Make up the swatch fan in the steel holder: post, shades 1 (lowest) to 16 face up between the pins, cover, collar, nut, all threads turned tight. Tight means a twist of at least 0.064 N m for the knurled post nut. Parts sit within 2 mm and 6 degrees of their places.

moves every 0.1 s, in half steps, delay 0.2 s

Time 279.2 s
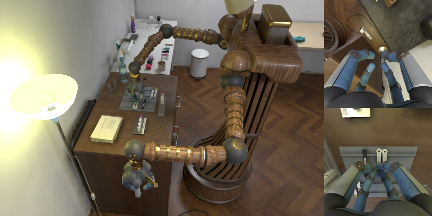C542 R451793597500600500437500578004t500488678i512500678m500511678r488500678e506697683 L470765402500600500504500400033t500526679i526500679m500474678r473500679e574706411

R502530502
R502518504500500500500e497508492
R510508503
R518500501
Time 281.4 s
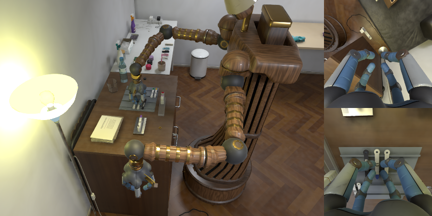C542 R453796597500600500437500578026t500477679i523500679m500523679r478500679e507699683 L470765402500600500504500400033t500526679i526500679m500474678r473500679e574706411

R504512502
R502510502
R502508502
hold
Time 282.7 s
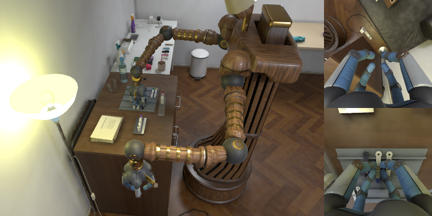C542 R453800597500600500437500578017t500483679i519501678m501519678r483499678e506701683 L470765402500600500504500400033t500526679i526500679m500474678r473500679e574705411

Rt500504498i494499497m499494497r506501497
hold
hold
R502488502
R502474502
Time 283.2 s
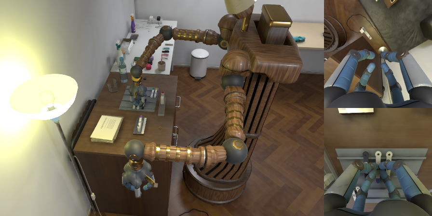C542 R453800597500600500437500578011t500486677i517501677m501516677r484499677e507701683 L470765402500600500504500400033t500526679i526500679m500474678r473500679e574705411

R502456502
R504440500e498466498
R505430490500498498500e495462488
R506428475e492466479
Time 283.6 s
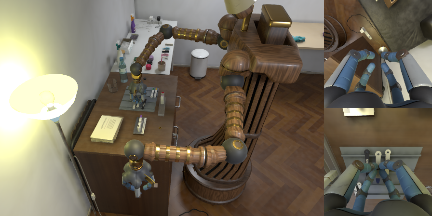C542 R453793598500600500437500578011t500486677i517501677m501516677r484499677e507698684 L470765402500600500504500400033t500526679i526500679m500474678r473500679e574705411

R508444447e485476457
R510462419498500500500e477486434
R513482405
R514496403
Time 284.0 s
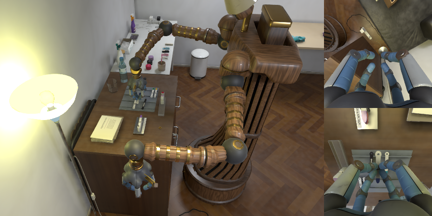C542 R454780589500600499437501577011t500486677i517501677m501516677r484499677e505690680 L470764402500600500504500400033t500526679i526500679m500474678r473500679e574706411

R514498403500498500500e479510411
R516498402e483504409
R517498404e487508411
R515500407498500500500e491512412
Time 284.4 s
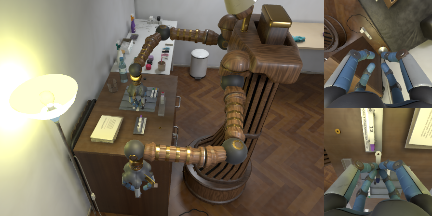C542 R457779566501600500436501577011t500486677i517501677m501516677r484499677e500690663 L470765402500600500504500400033t500526679i526500679m500474678r473500679e574706411

R510502427
R508504449498498502500
R506506471
R505506486
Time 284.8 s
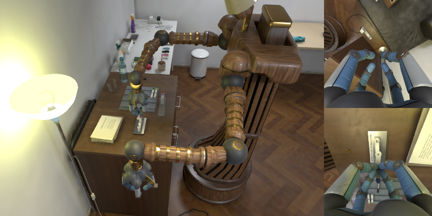C542 R459780548502600499436501577011t500486677i517501677m501516677r484499677e498692645 L470765402500600500504500400033t500526679i526500679m500474678r473500679e574706411

R504504494498500500500
hold
hold
hold
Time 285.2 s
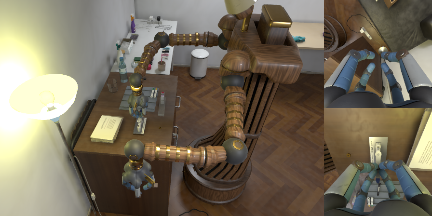C542 R459781544501600498435502576011t500486677i517501677m501516677r484499677e498694641 L470765402500600500504500400033t500526679i526500679m500474678r473500679e574705411

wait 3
R501506492
R503512482502498500500
R503512486
R502508496
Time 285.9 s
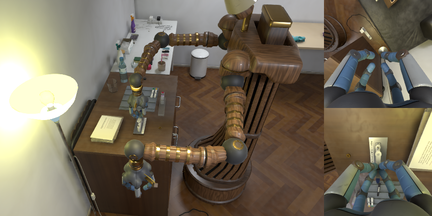C542 R459782544501600498435502576011t500486677i517501677m501516677r484499677e498694641 L470765402500600500504500400033t500526679i526500679m500474678r473500679e574706411

R502510504
R502512504
R502514504e499506486
R502516502
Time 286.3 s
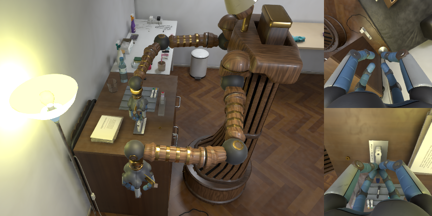C542 R459785541501600499435501576011t500486677i517501677m501516677r484499677e498696638 L470765402500600500504500400033t500526679i526500679m500474678r473500679e574706411

R504518502
R502518502
R502516502
R502510502
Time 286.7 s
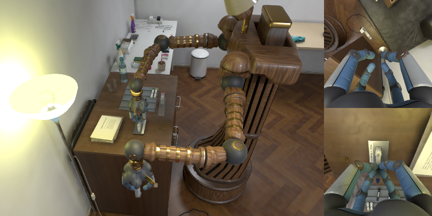C542 R459788542501600499435501576011t500486677i517501677m501516677r485499677e498698637 L470765402500600500504500400033t500526679i526500679m500474678r473500679e574706411

Rt500499500i498499499m499498499r502501499
Rt500492501i505499501m499506501r494501501
Rt500487502i510499502m499510502r489501502
Rt500488502i511499502m499511502r488501502
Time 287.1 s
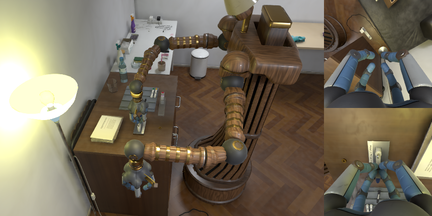C542 R459791542501600499435501576011t500486677i517501677m501516677r484499677e498699637 L470765402500600500504500400033t500526679i526500679m500474678r473500679e574706411

Rt500494501i507500501
Ri502500500r497501500
hold
hold
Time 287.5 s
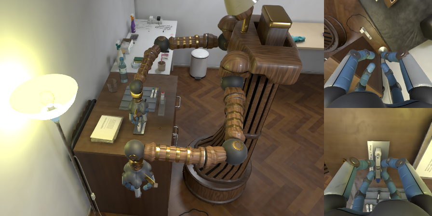C542 R459791542501600499435501576034t500473679i527500679m500526679r473500679e498699637 L470765402500600500504500400033t500526679i526500679m500474678r473500679e574706411

hold
R502482502
R502464502
R504456502
R503462508
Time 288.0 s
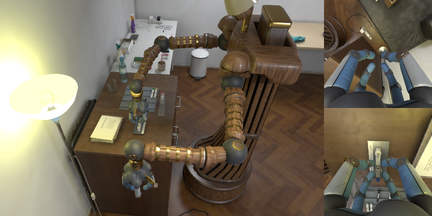C542 R459789542501600499435501576035t500473679i527500679m500528679r473500679e498699637 L470765402500600500504500400033t500526679i526500679m500474678r473500679e574706411

R495476533e499486516
R487494561t500503500i498500500m500497500r502500500e499492538
R480504584500500500500t500502499i498500499m500497499r502500499e501502558
R475504596t500505498i493500497m500493497r507500497e503504566
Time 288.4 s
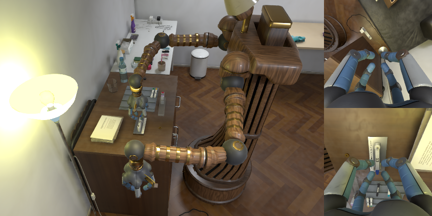C542 R458783546501600499435501576035t500473679i527500679m500528679r473500679e498694641 L470765402500600500504500400033t500526679i526500679m500474678r473500679e574706411

R478506600t500500501i501500500m499500500r499500500e508502572
R478506600t500502499i497500499m500497499r502500499e509502567
R476504600502498502500t500504498i494500498m500494498r505500498e513502569
R476504600t500500501i502500501m500502501r498500501e515502567
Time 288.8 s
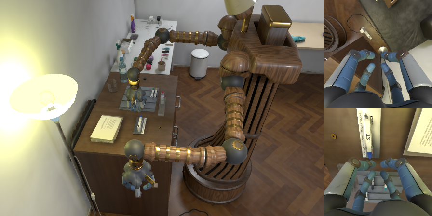C542 R453784567501600499435501576028t500476679i524500677m500523678r476500677e499694657 L470765402500600500504500400033t500526679i526500679m500474678r473500679e574706411

R478508600t500501500i500500499m500499500r500499500e515508559
R477512596t500504498i497500498m500496498r504500498e516508555
R484522575t500499500i502500501m500502501r498500501e513516541
R488524549t500501500i499500501m500499500r501500500e506514520
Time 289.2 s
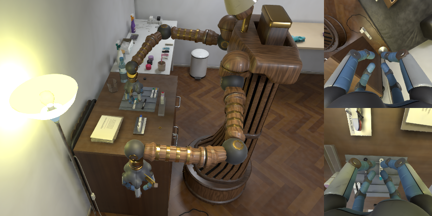C542 R447787592500600500434500575022t500479677i522500676m500521677r478500676e504695677 L470765402500600500504500400033t500526679i526500679m500474678r473500679e574707411

R496528526t500502499i496500499m500497498r503500499
R501522512
R502512504t500496502i503500502m500504502r498500502
Rm500506504
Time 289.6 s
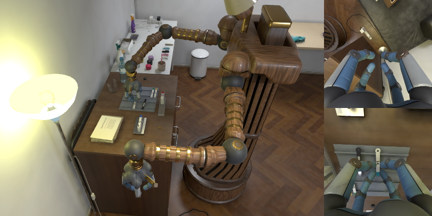C542 R445792599500600500434500575018t500481676i519500676m500519676r480500676e505697681 L470765402500600500504500400033t500526679i526500679m500474678r473500679e574706411

Rr496500503
hold
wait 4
R502514502
R502530502
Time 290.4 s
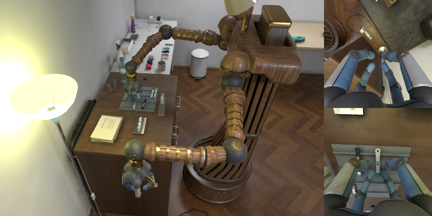C542 R445793599500600500434500575028t500476679i523500679m500523679r476500679e505698681 L470765402500600500504500400033t500526679i526500679m500474678r473500679e574706411

R504532502
R502522502
R502514502
R502508502e497504492
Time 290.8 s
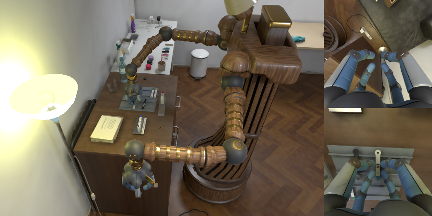C542 R445798599500600500434500575028t500476679i523500679m500523679r476500679e505701680 L470765402500600500504500400033t500526679i526500679m500474678r473500679e574706411

R504504502e497500492
hold
hold
Rt500503500i498500500m500497500r503500500
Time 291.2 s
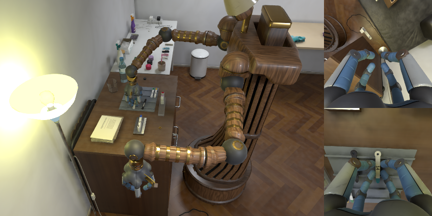C542 R445801599500600500434500575028t500476679i523500679m500523679r476500679e505702680 L470765402500600500504500400033t500526679i526500679m500474678r473500679e574706411

Rt500505500i496500500m500495500r505500500
Rt500505500i495500500m500495500r505500500
Rt500505500i495500500m500497500
Rt500502499i498500499m500496498r504500498
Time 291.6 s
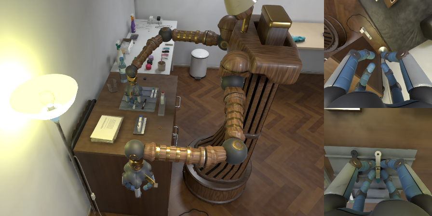C542 R445800599500600500434500575022t500479679i521500679m500521679r479500679e505702680 L470765402500600500504500400033t500526679i526500679m500474678r473500679e574706411

Rt500505497i494500496m500492495r508500495
Ri493499495m499491495r508500495
Ri494499497m499494497r505501497
Rt500504498i495499498m499495498r505501498
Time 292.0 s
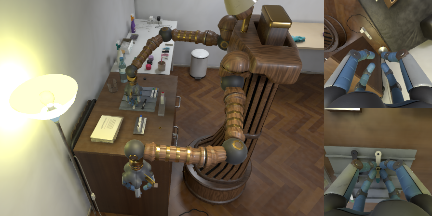C542 R445800599500600500434500575016t500482678i518501678m501517678r483499677e505702680 L470765402500600500504500400033t500526679i526500679m500474678r473500679e574706411

Ri494499497m499494497r506501497
hold
R502498502
R502488502
R502474502
R502456502
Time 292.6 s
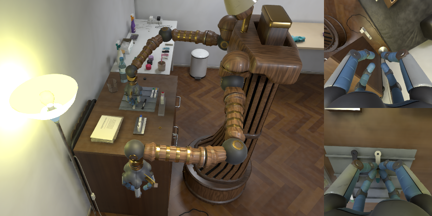C542 R445800599500600500434500575011t500485677i516501677m501515677r484498677e505702680 L470765402500600500504500400033t500526679i526500679m500474678r473500679e574706411

R502440500e498468498
R505428490e497460492
R510426473e495464482
R518442444e487474459
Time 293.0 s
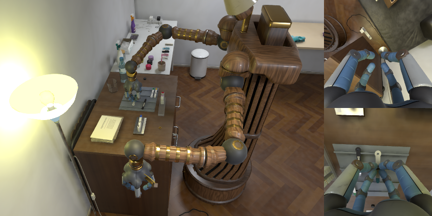C542 R445787598500600500434500575011t500485677i516501677m501515677r484498677e506694681 L470765402500600500504500400033t500526679i526500679m500474678r473500679e574706411

R526464416498502500500e481486441
R529486403e478500427
R528494401e480504423
R530498401500500498500e481512417
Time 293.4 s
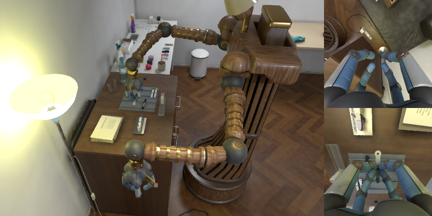C542 R449779584500600499435500576011t500485677i516501677m501515677r484498677e503690674 L470765402500600500504500400033t500526679i526500679m500474678r473500679e574706411

R530498401e485512417
R530500401498500500500e487510413
R531500405e491508416
R524502426498502500500e495512430
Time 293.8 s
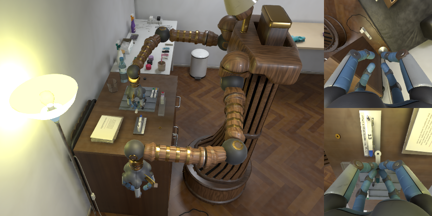C542 R455779561501600500435501576011t500485677i516501677m501515677r484498677e499691657 L470765402500600500504500400033t500526679i526500679m500474678r473500679e574706411

R518504448e498510450
R510506471
R507508483
R506504494498500500500
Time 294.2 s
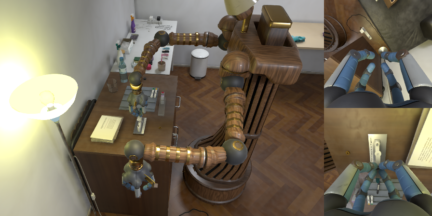C542 R459780546501600499435501576011t500485677i516501677m501515677r484498677e498692643 L470765402500600500504500400033t500526679i526500679m500474678r473500679e574706411

hold
hold
hold
hold
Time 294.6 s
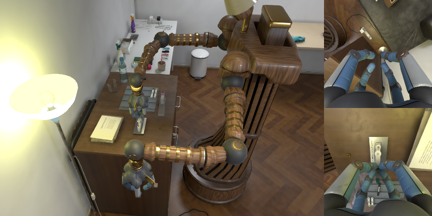C542 R459781544501600498435502576011t500485677i516501677m501515677r484498677e498693641 L470765402500600500504500400033t500526679i526500679m500474678r473500679e574706411

hold
R499506492
R499512484500500498500
R501512488
R502510496
R502510502
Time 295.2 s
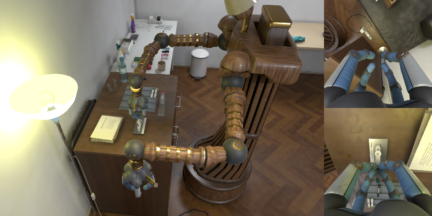C542 R459783542502600498436503576011t500485677i516501677m501515677r484498677e498695638 L470765402500600500504500400033t500526679i526500679m500474678r473500679e574706411

R502512504
R502514504
R502516502
R504516502
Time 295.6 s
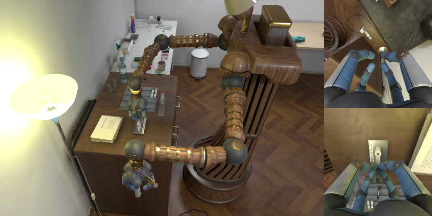C542 R459785542502600498435503576011t500485677i516501677m501515677r484498677e498697638 L470765402500600500504500400033t500526679i526500679m500474678r473500679e574706411

R504516502
R502512502
R502508502i495499498m499495498
Rt500499500i499499499m499499499r502502499
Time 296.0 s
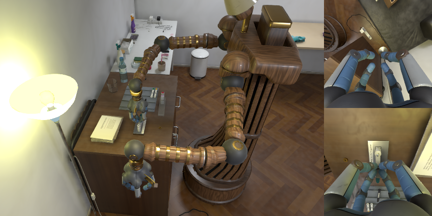C542 R459789542502600498435503576011t500485677i516501677m501515677r484498677e498699638 L470765402500600500504500400033t500526679i526500679m500474678r473500679e574706411

Rt500493501i506499501m499506501r494502501
Rt500489502i510499502m499511502r489502502
Rt500489502i510500502m499512503r488502502
Rt500494501
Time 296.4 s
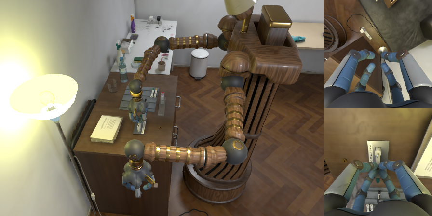C542 R459791542502600498435503576014t500483677i517500677m501516676r484498677e498700638 L470765402500600500504500400033t500526679i526500679m500474678r473500679e574706411

Rt500498500r497500500
Ri501500500m500501500
hold
hold
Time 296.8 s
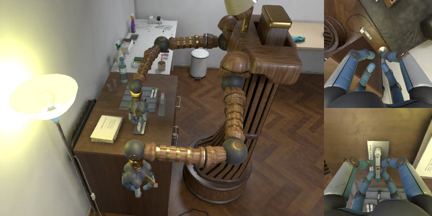C542 R459791542502600498435503576035t500473679i527500679m500528679r473500678e498700638 L470765402500600500504500400033t500526679i526500679m500474678r473500679e574706411

R502480502e499484488
R502464502
R502458502
R505466508
R508480531
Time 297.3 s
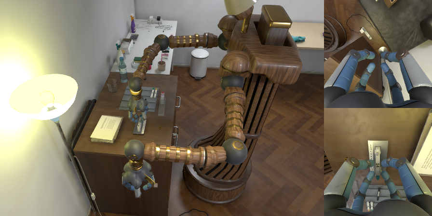C542 R459785542502600498435503576035t500473679i527500679m500527679r473500678e498696638 L470765402500600500504500400033t500526679i526500679m500474678r473500679e574706411

R513498559t500503500i498500500m500497500r502500500
R517506583500500500500t500508500i492500500m500491500r507500500e504494572
R521506595t500512500i488500500m500488500r511500501e506488578
R522504599502502500500t500512500i488500500m500488499r511500500
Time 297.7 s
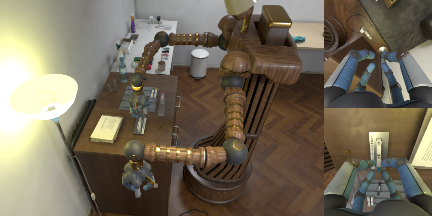C542 R460783551502600498435502576032t500474679i526500679m500526679r473500678e498695646 L470765402500600500504500400033t500526679i526500679m500474678r473500679e574706411

R522504597t500505500i494500500m500493499r506500500
R522506597t500503500i495500500m500495500r506500500e518498581
R520506599t500503498i495500497m500495497r505500497e522494581
R520506599t500502500i498500500m500499500r503500500e526494580
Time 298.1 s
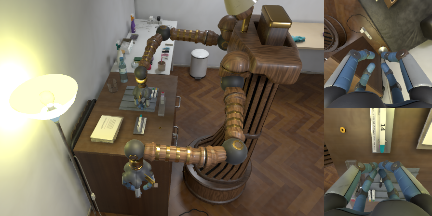C542 R466785575501600499436502577008t500486679i515500679m500514679r484500679e502692671 L470765402500600500504500400033t500526679i526500679m500474678r473500679e574706411

R522506599502500500500i499500500r501500500
R522506599
R522506597500502500500m500499500e536498573
R520506597e540496573
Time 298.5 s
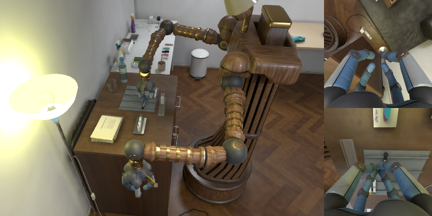C542 R469786593501600499436501577006t500487679i513500679m500513679r486500679e508691685 L470765402500600500504500400033t500526679i526500679m500474678r473500679e574706411

R520506599e544494571
R522508599502502500500
R521508593
R516510577
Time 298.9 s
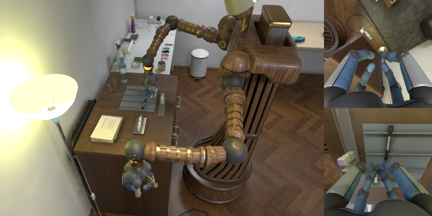C542 R474788615500600499437501577006t500488679i513500679m500513679r486500679e518690704 L470765402500600500504500400033t500526679i526500679m500474678r473500679e574706411

R512514557e527500532
R509516533
R505516518
R505512508
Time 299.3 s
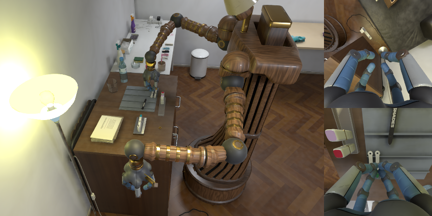C542 R477791630500600500437500578006t500488679i513500679m500513679r486500679e527690716 L470764402500600500504500400033t500526679i526500679m500474678r473500679e574706411

hold
hold
R502498502500500502500
hold
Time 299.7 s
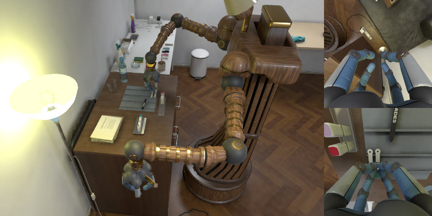C542 R477793631500600500437500578006t500488679i513500679m500513679r486500679e528691717 L470765402500600500504500400033t500526679i526500679m500474678r473500679e574706411

hold
R502516504500502500500
R502532506500504500500
R502530504
